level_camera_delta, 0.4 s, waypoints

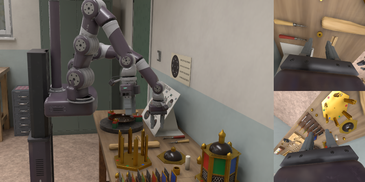R -17 364 1225, 9 99 -15, 31 11 94, 40. L 130 545 1561, 0 100 0, -98 0 -22, 45. Base. Camera 1470, 1 22 98, 100 -3 0

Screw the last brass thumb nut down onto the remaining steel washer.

R500500500500500500500 L496589499500500499500 B500500500
